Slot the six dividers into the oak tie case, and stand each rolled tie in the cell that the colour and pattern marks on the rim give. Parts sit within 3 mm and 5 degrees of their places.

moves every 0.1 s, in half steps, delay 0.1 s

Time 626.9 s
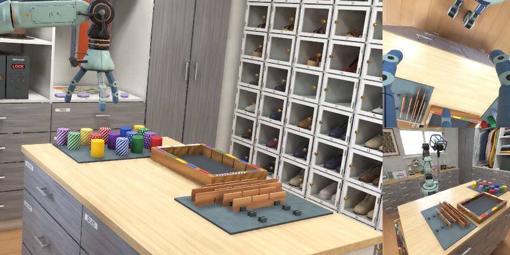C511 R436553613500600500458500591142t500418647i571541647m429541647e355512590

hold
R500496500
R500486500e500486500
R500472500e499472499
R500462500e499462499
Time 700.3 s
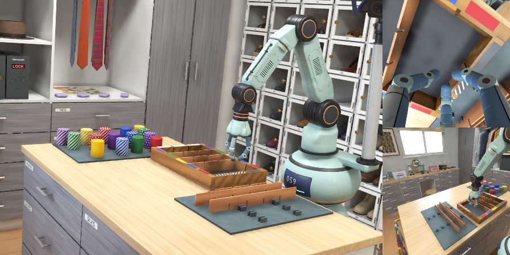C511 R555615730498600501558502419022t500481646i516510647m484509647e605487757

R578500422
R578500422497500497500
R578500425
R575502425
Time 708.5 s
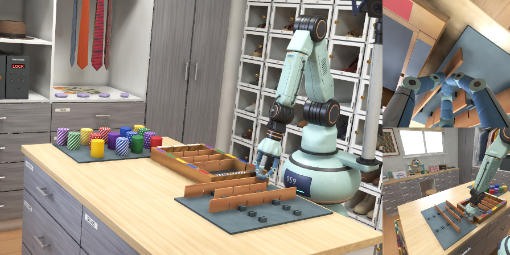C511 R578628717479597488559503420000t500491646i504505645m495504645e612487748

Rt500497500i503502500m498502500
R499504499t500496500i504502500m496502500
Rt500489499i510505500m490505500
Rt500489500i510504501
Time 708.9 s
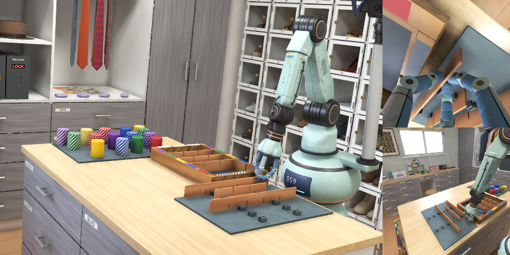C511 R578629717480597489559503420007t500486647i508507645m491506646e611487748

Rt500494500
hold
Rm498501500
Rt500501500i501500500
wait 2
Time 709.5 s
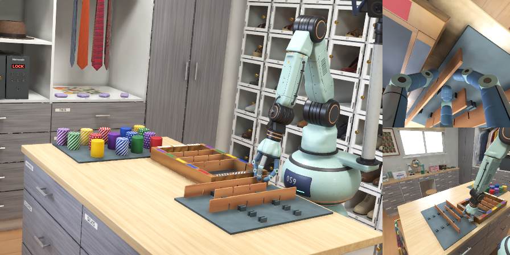C511 R578629717480597488559503419025t500478646i517510646m482511646e611487748

R499482501t500502499i497498499m502498499
R499462501t500510496i488493494m512492494
R496454496t500504498i496497498m504497498
R483456474504500496500t500511495i487493493m513492493
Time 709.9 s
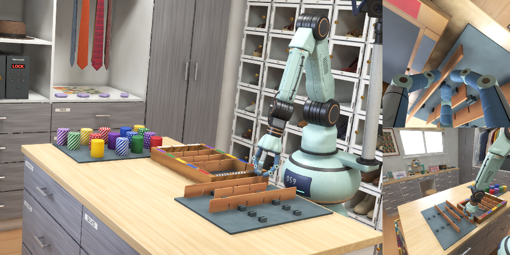C511 R578623717479597488559503419013t500484644i511507643m488507643e614485751

R474456452505500491500t500500501i500500501m500500501
R463470428505500488500t500495503i507504504m494504504
R453488413508502486500
R447500407509502484500
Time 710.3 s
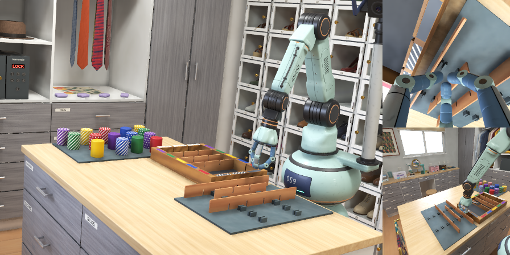C511 R571615705486599492559502419013t500484645i512507644m488507644e616484751

R445502406508500486500
R450510413507500487500
R456518427505502488500
R471530452502502491500
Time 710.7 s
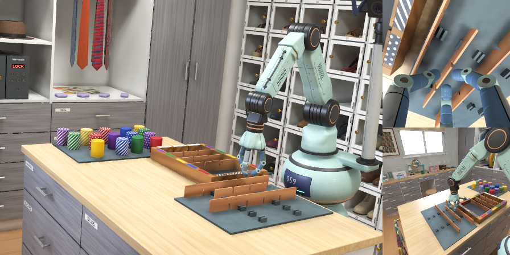C511 R562616687496600499559501419021t500481646i516509646m484509646e604495737

R486538479500500497500
R496528496
hold
R500500500
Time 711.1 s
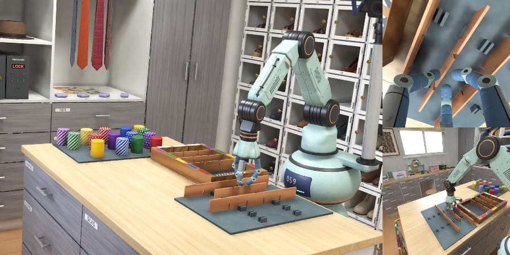C511 R558623681500600500558500419021t500481646i516509646m484509646e599502730

hold
hold
R500508500
R499518501
R499524501
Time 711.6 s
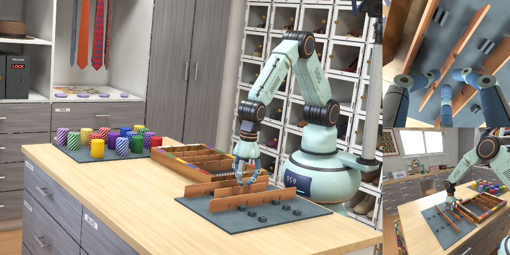C511 R557624681500600500558500419021t500481646i516509646m484509646e599503730

R499526501
R501526501
R501524501
R500514500
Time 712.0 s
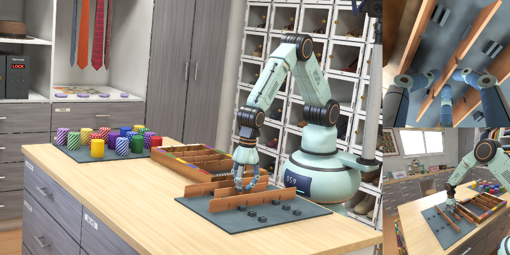C511 R557629681500600500558500419021t500481646i516509646m484509646e597505728

hold
hold
Rt500504500i496498500m504498500
R500502500
Rt500504500i496498500m504497500
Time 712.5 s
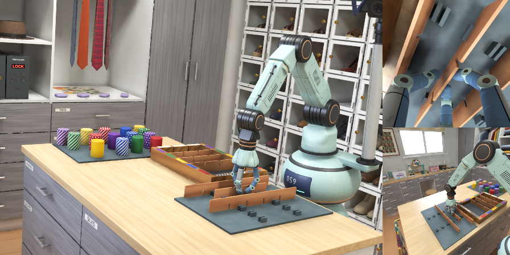C511 R557631681500600500558500419020t500482646i516509646m485509646e596506727

R500500500t500504500i496498500m504497500
Rt500504500i496498500m504497500
Rt500504500i496498500m504498500
Rt500505500i496497500m504497500
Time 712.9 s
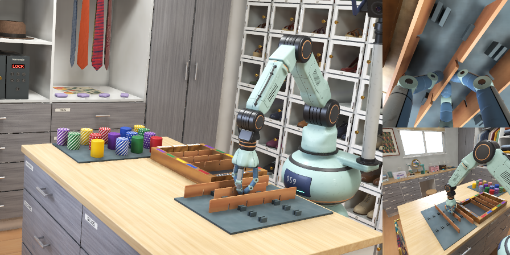C511 R557631681500600500558500419009t500487646i511507647m489506647e596506727

Rt500499500i496497500m500500499
Ri495497500m499500500
Rt500501499i496497499m501499499
Rt500512495i489493492m512492493
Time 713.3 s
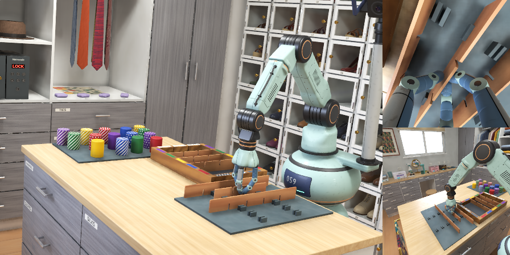C511 R557631681500600500558500419006t500487647i508505647m491506647e596506727

Rt500522488i478486481m525485482
Rt500529480i469481469m533481470
Rt500528481i470482471m531482472
hold
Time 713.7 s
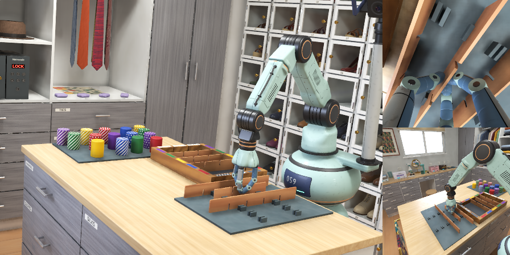C511 R557631681500600500558500419000t500490646i505504646m494504645e596506727

hold
R500490500
R500478500
R500466500
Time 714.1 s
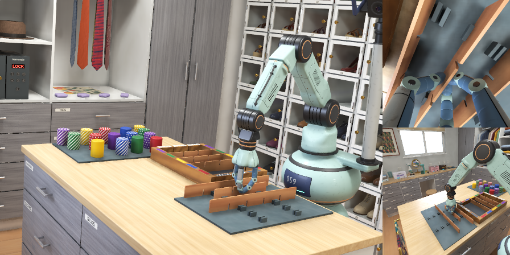C511 R557630681500600500558500419000t500490646i505504646m495504645e596506728

R499456501
R496438513
R493428531
R486452563501500499500
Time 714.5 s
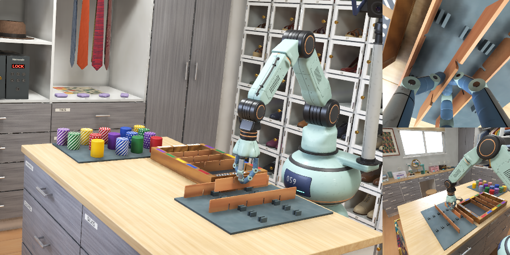C511 R557620682500600500558500419000t500490646i505504646m495504645e600500732

R478484591503500497500
R474500604
R473500606501500499500
R475500607503500497500
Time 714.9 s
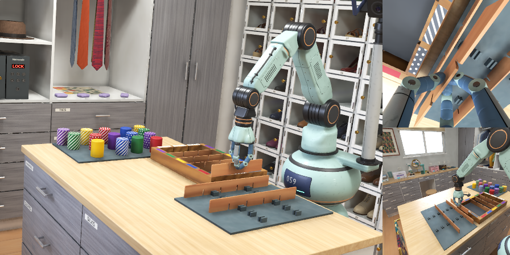C511 R553614700501600500558500419000t500491646i505504646m495504645e601494743

R476500606
R474500604
R477500599501500499500
R480504577
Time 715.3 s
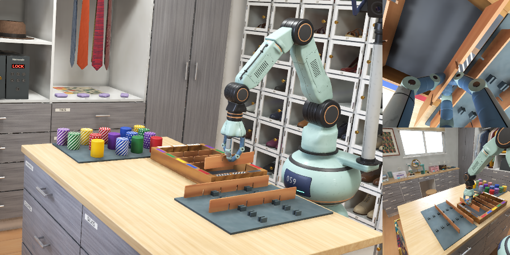C511 R547614724502600501558499419000t500491646i505504646m495504645e600490753

R488508551503500500500
R494506524
R499502507503500500500
hold
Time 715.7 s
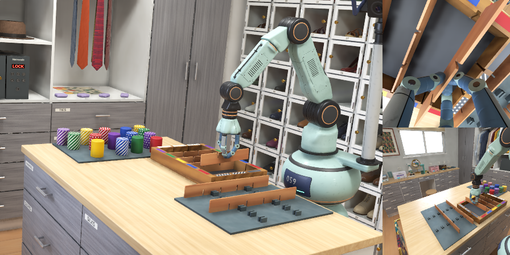C511 R544615736503600502558500419000t500491646i505504646m495504645e598490757

hold
R501504499501500501500
R501506499
R501508499500500503500
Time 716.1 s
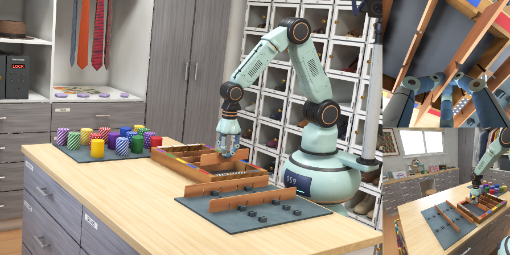C511 R545616736503600503558501419000t500491646i505504646m495504645e598490757

R501510501500500503500
R501508501
R500508500
R499508499
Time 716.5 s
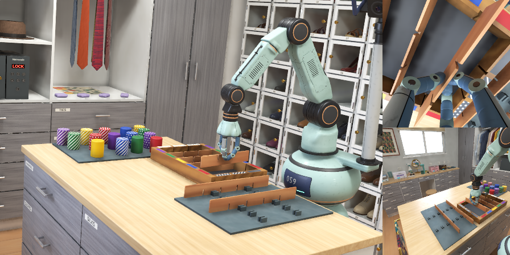C511 R545617736501600503558502419000t500491646i505504646m495504645e598490756

R499510499
R497508497
R497506497
R497504497
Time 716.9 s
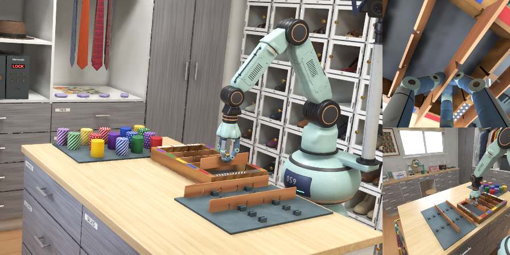C511 R545619736501600503558502419000t500491646i505504646m495504645e596491756

R499506499499500501500
R500508500499500504500
R501510501497500506500
R501514501
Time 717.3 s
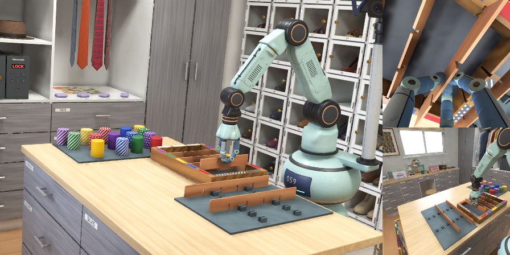C511 R544621736500600503558502419000t500491646i505504646m495504645e596492755

R501522501499500501500
R501528501499500501500
R500530500
R500528500
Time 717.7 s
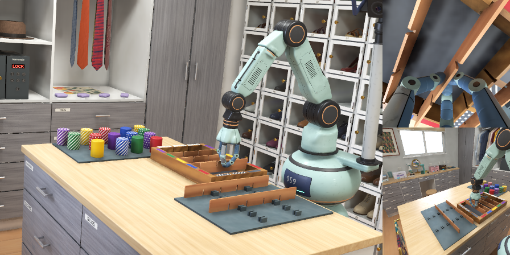C511 R545625736498600501558502419000t500491646i505504646m495504645e594493755

R501522501
R500516500
R500510500t500521488i477485480m524485481
Rt500507497i491494495m509495495
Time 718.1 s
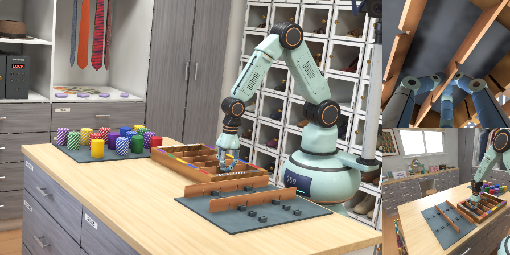C511 R545630736498600501558502419000t500491646i505504646m495504645e591496753

Rt500499500i501500500m499500500
Rt500497500i503502500m498502500
Rt500496499i504502499m496502499
Rt500491499i509504500m492504500
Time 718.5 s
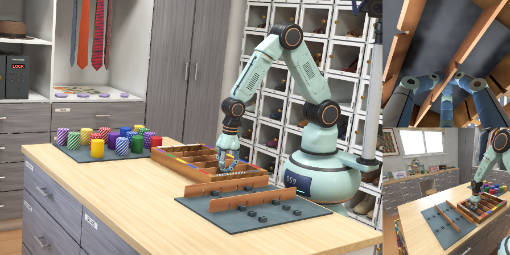C511 R545631736498600501558502419004t500488647i507505646m493506646e591496753

Rm492503501
Rt500496501
Rt500500501i503501501
hold
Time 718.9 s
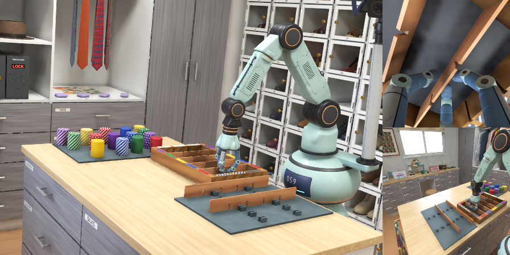C511 R545631736498600501558502419020t500480646i515509646m486509646e590496753

Ri501500500m499501500
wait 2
R500472500
R500442497
R500428476
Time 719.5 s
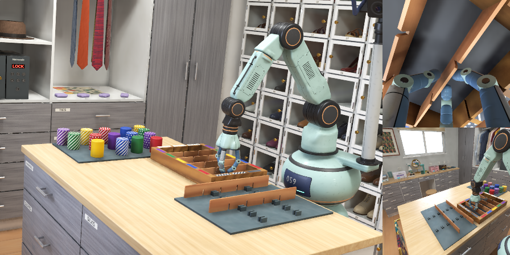C511 R545629736498600501558502419021t500481647i516509646m484510646e592495754

R504432449
R505458418500500497500
R506488396
R507502389
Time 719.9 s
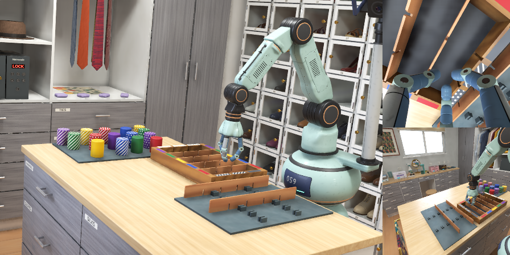C511 R545615725498600501558502419022t500481647i516509646m484510646e600490753

R506502391499498499500
R507508401497498497500
R507520416
R503532446
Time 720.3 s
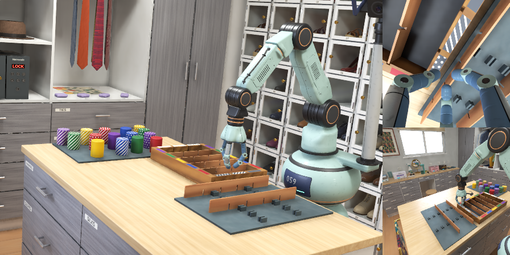C511 R547616702500600501559501419022t500481647i516509646m484510646e597496742

R502538477
R500524494
R499508501
hold
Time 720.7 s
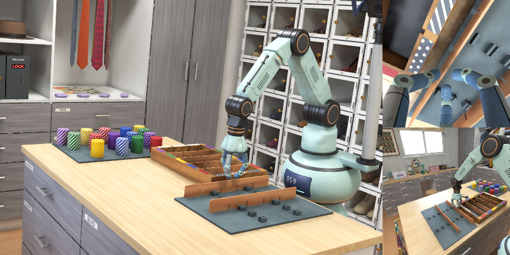C511 R547623694500600500559500419022t500481647i516509646m484510646e595501737

hold
R501512501
R501524501
R500530500
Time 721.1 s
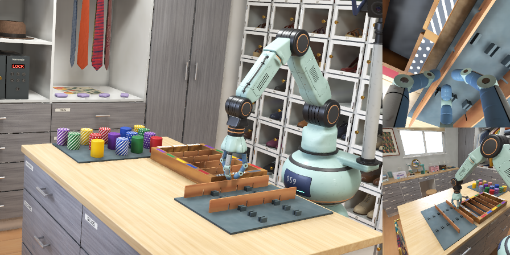C511 R547624695500600500559500419022t500481647i516509646m484510646e594501737

R499526501
R499516501
hold
hold
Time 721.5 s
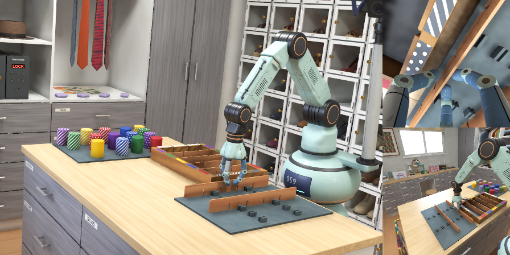C511 R547629695500600500559500419022t500481647i516509646m484510646e592504735

Rt500505500i496498500m503497500
hold
Rt500505500i496498500m504498500
Rt500505500i496497500m504498500
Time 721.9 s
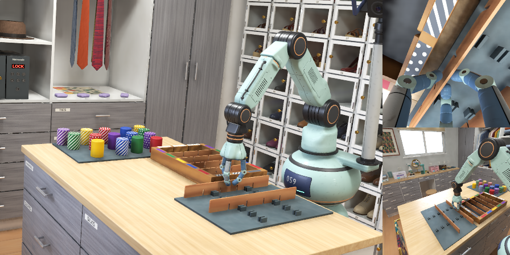C511 R547629695500600500559500419015t500485647i513508647m486508646e592504735

Rt500505500i496497500m504498500
Rt500505500i496497500m504498500
Rt500500499i495497500m504497500
Rt500500499i495497499m499500500
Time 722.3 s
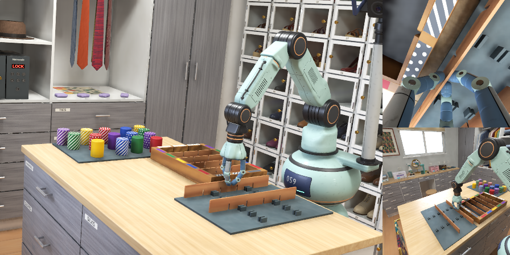C511 R547629695500600500559500419007t500489647i510506647m490506647e592504735

Ri494496499m499500500
Rt500508497i492495495m508495496
Rt500519491i481488485m521488486
Rt500527483i472482472m531482474
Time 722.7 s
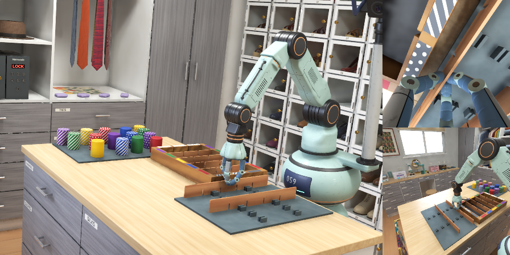C511 R547629695500600500559500419002t500489647i505504647m492505646e592504735

Rt500528481i470481470m531482471
Rm530482472
hold
hold
